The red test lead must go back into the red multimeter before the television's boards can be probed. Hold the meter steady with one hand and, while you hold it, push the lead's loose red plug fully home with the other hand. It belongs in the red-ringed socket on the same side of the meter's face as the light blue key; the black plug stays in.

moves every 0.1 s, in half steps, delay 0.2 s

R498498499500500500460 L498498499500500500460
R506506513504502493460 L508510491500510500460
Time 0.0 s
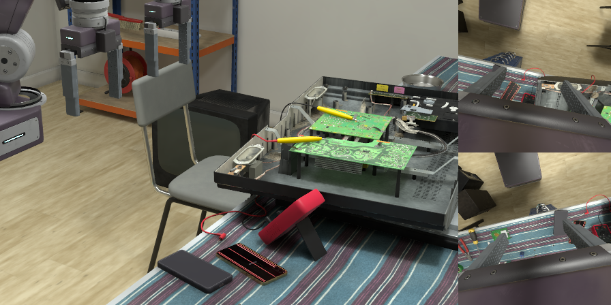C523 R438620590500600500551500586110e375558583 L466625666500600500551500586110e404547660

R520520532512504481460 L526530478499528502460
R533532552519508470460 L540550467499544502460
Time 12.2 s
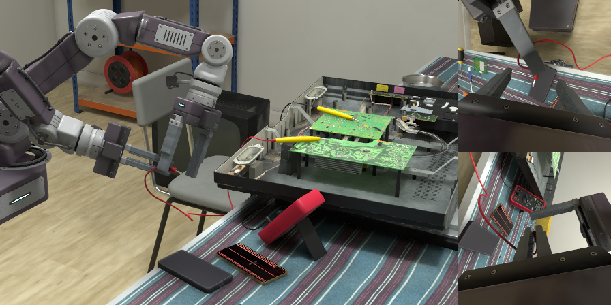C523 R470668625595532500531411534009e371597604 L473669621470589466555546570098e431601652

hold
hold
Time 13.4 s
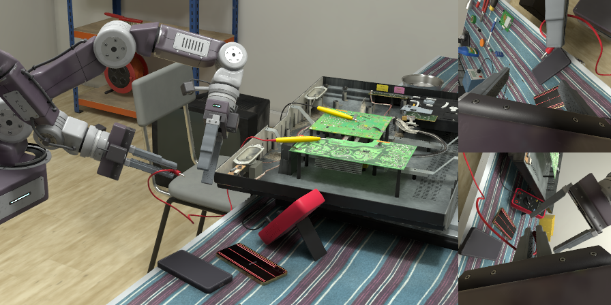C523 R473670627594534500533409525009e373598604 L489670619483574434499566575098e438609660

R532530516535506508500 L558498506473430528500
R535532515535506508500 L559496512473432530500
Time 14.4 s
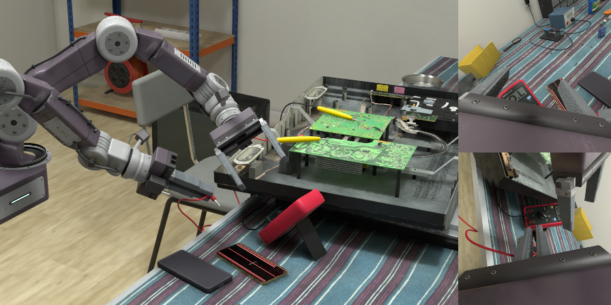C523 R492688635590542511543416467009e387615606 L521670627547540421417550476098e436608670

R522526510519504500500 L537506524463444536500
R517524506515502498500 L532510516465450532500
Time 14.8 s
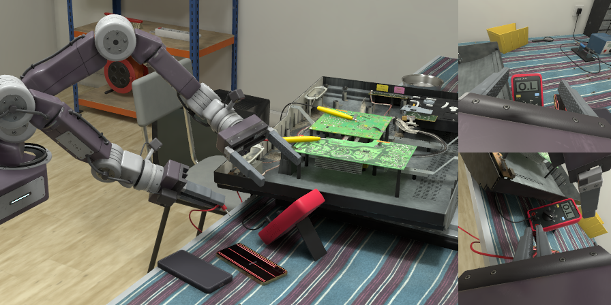C523 R498695637590541514543422453009e392624606 L530672632567535435427515433098e436607668

R513512506 L529522481494490506500
R506506502503500499500 L517514485
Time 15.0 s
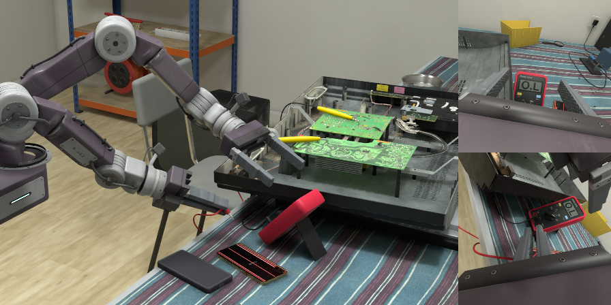C523 R500697637590540515542424450009e393628606 L534674632572536440435502424098e436608667

hold
hold
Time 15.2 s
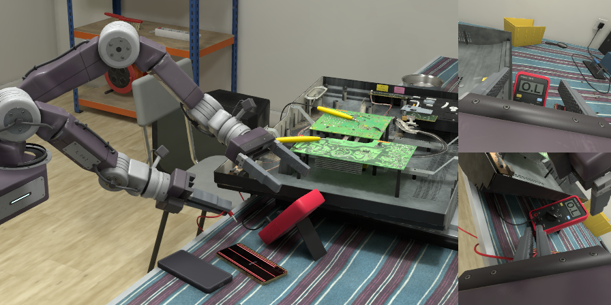C523 R501698638590540516542425449009e394631606 L537677630573536441437500422098e438610665

hold
hold
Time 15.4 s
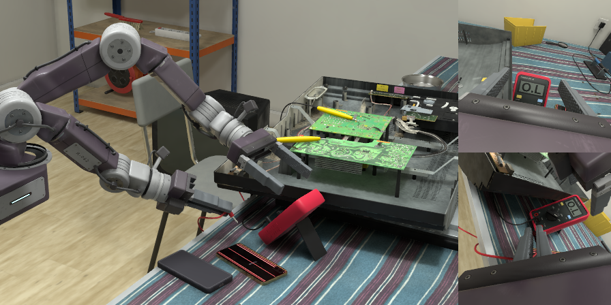C523 R501699638590540516542425448009e394631606 L537677630573536441437500422098e439611665

hold
L509504489
L519510481
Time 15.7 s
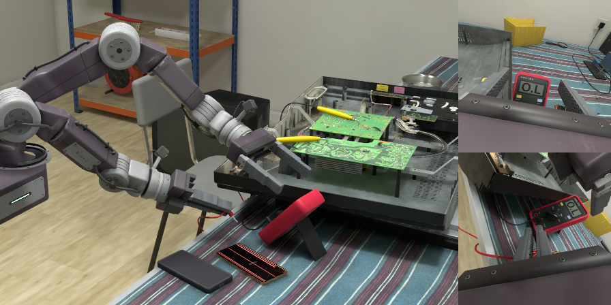C523 R501698638590540516542425448009e394631606 L537677630573536442437500422098e439611665

L525516476
L525516476
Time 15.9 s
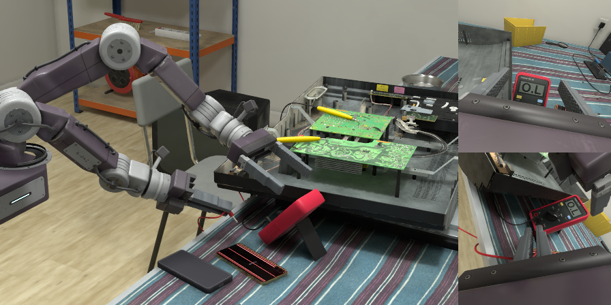C523 R501698638590540516542425448009e394631606 L538677630573536441437500422098e440612664

L523512479
L518508483
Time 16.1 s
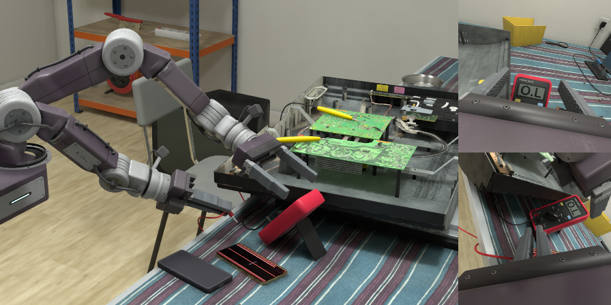C523 R501698638590540516542425448009e394631606 L541679627573536441437500422098e441615663

L508504491
hold
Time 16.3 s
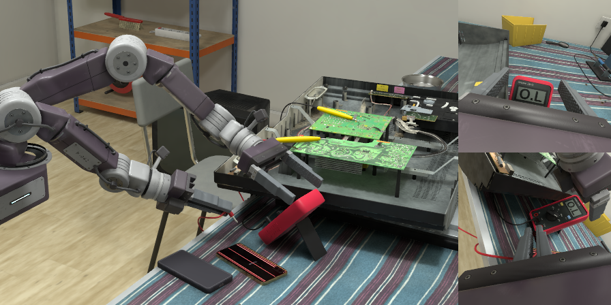C523 R501698638590540516542425448009e394631606 L544681625572536441437500422098e443618662

hold
L498496499498500499460
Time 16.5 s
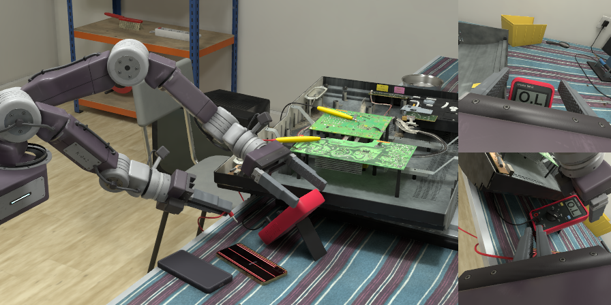C523 R501698638590540516542425448009e394631606 L545682623573536441437500422098e444619661

L498496499498500499460
L497496501500500500460
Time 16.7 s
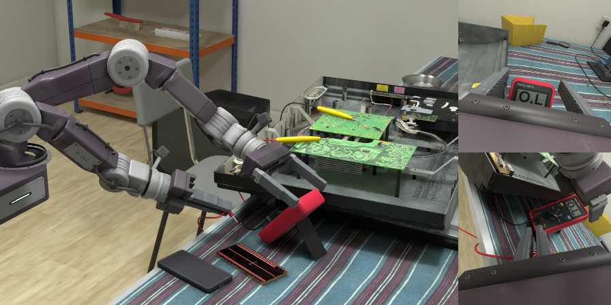C523 R501698638590540516542425448009e394631606 L545682624573536441437500422098e444619661

L496496500
hold
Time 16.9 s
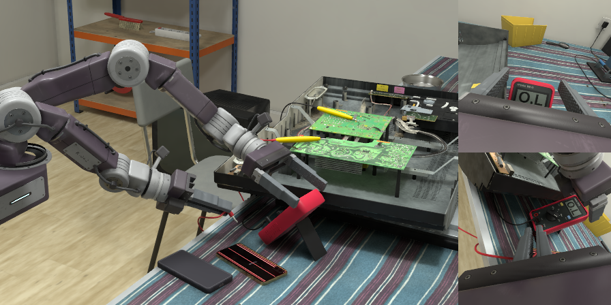C523 R501698638590540516542425448009e394631606 L546682623573535441437500422098e444620661

hold
L498498499500500500460
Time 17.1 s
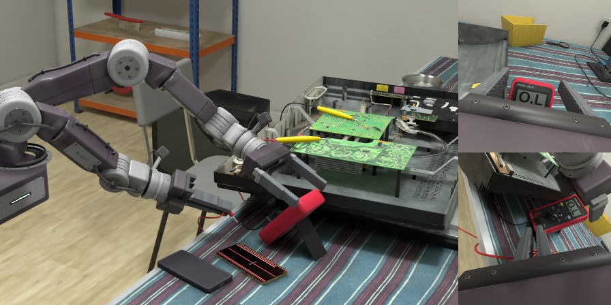C523 R501698638590540516542425448009e394631606 L545682624573536441437500422090e444620661

L498498499500500500490
L498498499500500500490
L498498499500500500490
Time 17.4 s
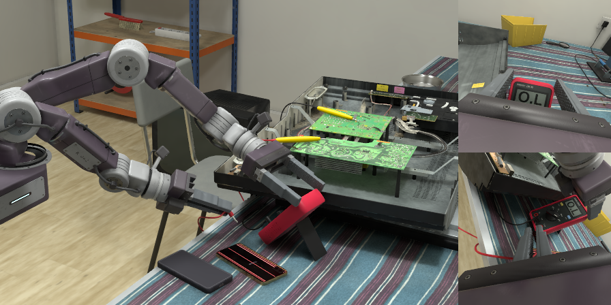C523 R501698638590540516542425448009e394631606 L545682623573536441437500422082e444619661

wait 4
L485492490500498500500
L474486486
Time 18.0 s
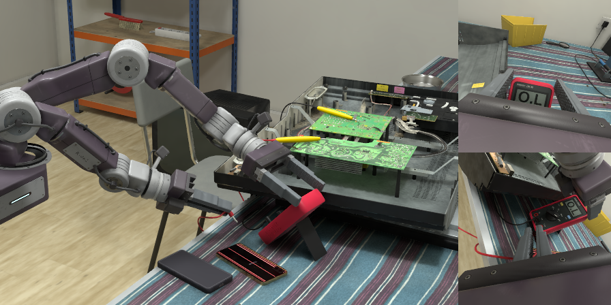C523 R501698638590540516542425448009e394631606 L545682624573536441437500422082e444620661

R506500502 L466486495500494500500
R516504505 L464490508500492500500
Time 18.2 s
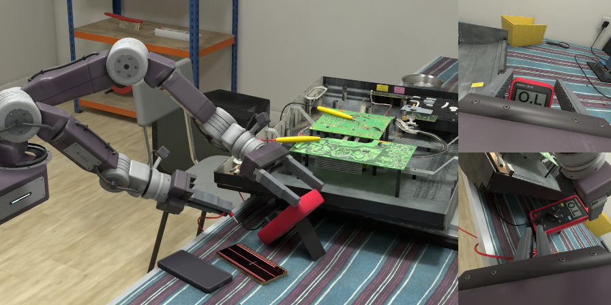C523 R502699638590540516542425448009e394631606 L544681623573536442438500422082e444619661

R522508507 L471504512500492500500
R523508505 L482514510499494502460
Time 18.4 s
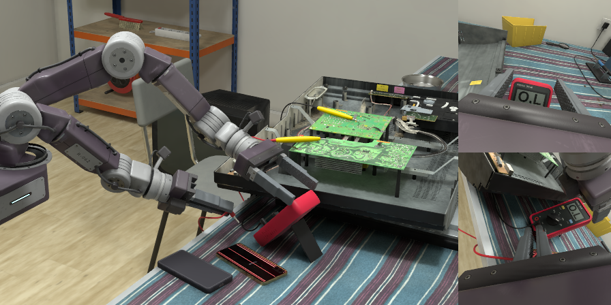C523 R503699638590540516542425448009e394632606 L541680623575535444440500420083e442615660

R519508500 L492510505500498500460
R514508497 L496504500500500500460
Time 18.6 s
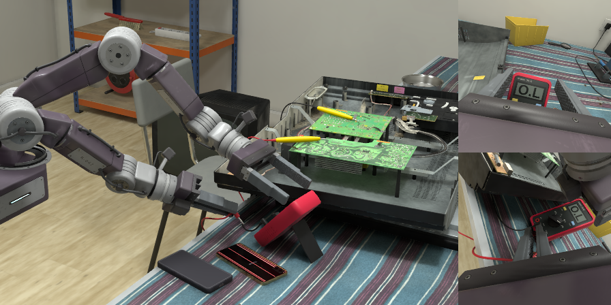C523 R505700639590540516542425448009e395636607 L538681624576535446442500418084e440612659

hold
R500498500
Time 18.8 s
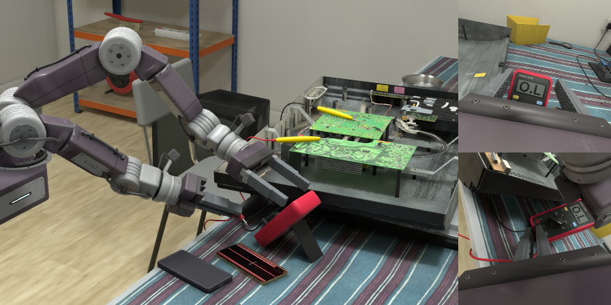C523 R508701639590540516542425448009e396639606 L538682624577535446443500418084e440612660

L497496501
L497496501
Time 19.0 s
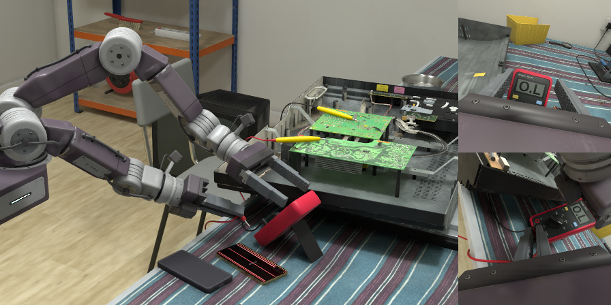C523 R508702639590540516542425448009e396641606 L538682624577535446443500418084e440612660

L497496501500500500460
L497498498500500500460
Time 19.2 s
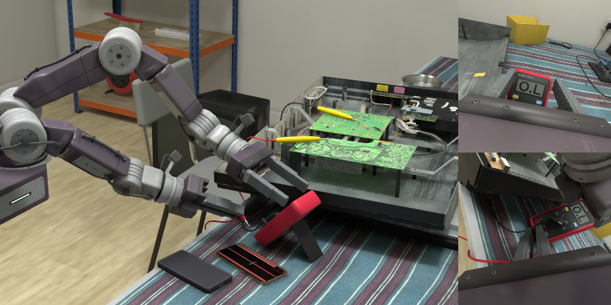C523 R508702639590540516542425448009e396642606 L538682624577535446443500418060e440612660

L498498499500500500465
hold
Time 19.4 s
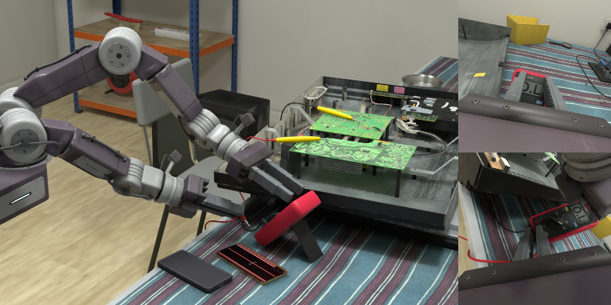C523 R508702639590540516542425448009e396642606 L538682624577535446443500418021e440612660

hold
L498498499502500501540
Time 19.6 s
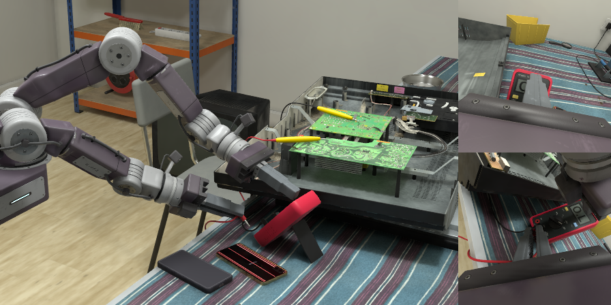C523 R508702639590540516542425448009e396642606 L538682624576535446443500418000e440612660

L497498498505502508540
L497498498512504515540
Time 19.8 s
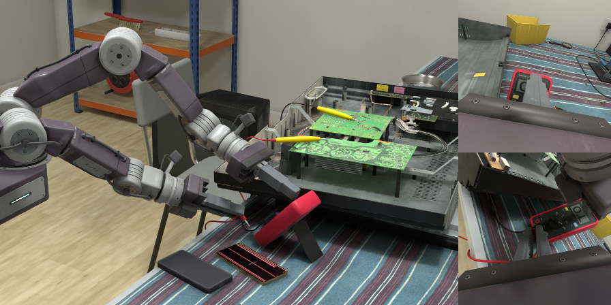C523 R508702639590540516542425448009e396642606 L538682624576536446443500418000e440612660

L496498500517504522540
L497496501520504525540
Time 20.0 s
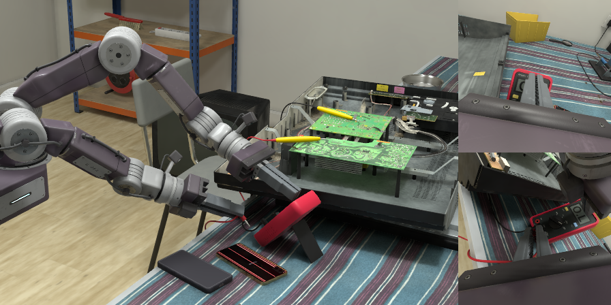C523 R508702639590540516542425448009e396642606 L538682624574540446442499419018e440612659

L496496502520504525540
L496496502517504522520
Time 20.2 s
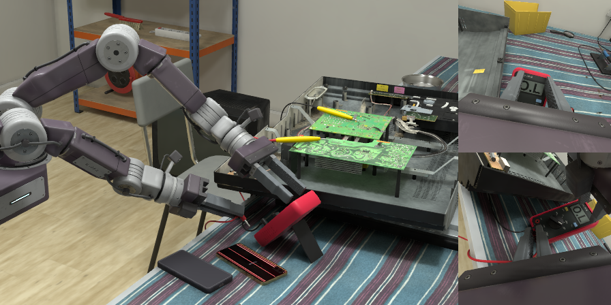C523 R508702639590540516542425448009e396642606 L538682624570549448440499420057e439610659

L497498501514504519500
L496500502512502515500
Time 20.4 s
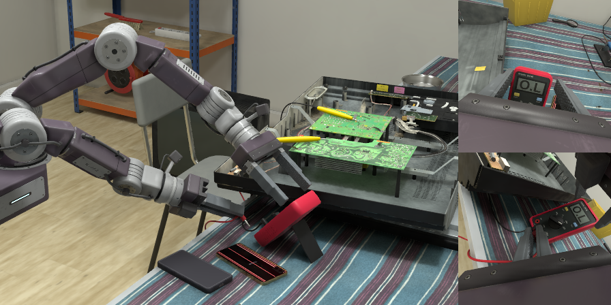C523 R508702639590540516542425448009e396642606 L538682624564558451439500421092e438610658

hold
L494498501502500504500
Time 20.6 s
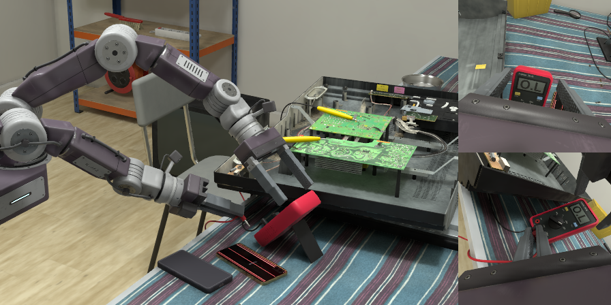C523 R508702639590540516542425448009e396642606 L538682624560565453438500422092e439610657

hold
hold
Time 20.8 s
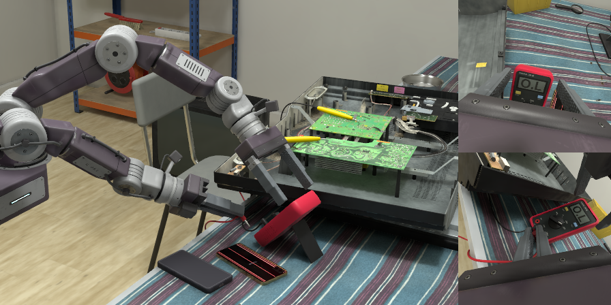C523 R508702639590540516542425448009e396642606 L538682625558567454438500421092e439611657

hold
hold
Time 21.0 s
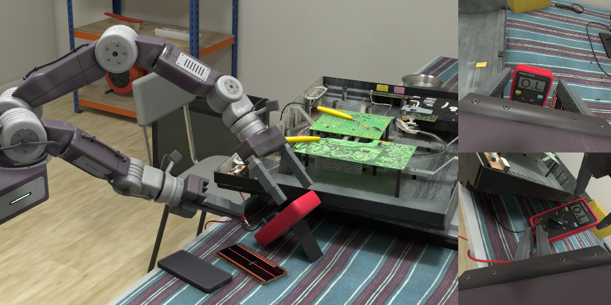C523 R508702639590540516542425448009e396642606 L538682625558567454438500422092e439611657

L504506493
L512514489
L517520485
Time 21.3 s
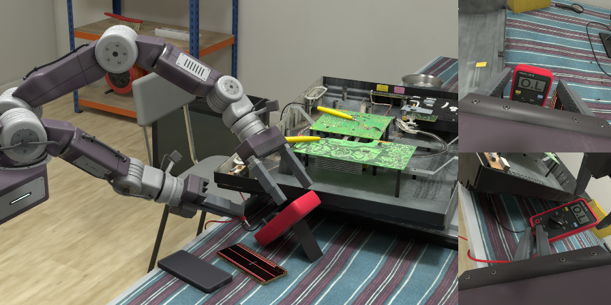C523 R508702639590540516542425448009e396642606 L538682625558567454438500422092e439611657

L515520484
L512516484
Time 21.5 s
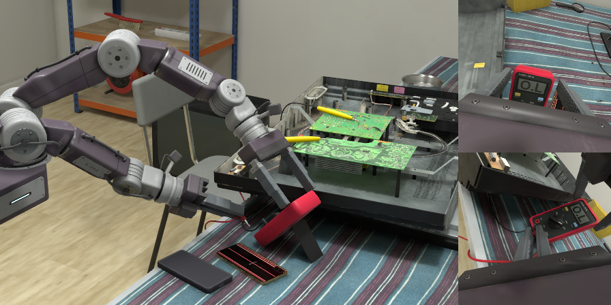C523 R508702639590540516542425448009e396642606 L540684623558567454438500422092e440613656

L509510489
L506504494
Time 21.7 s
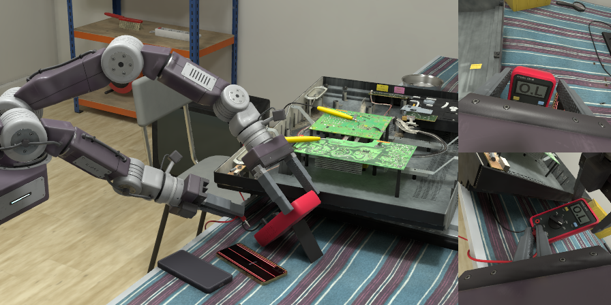C523 R509702639590540516542425448009e396642606 L541687622558567454438500422092e442616656

L501500498
hold
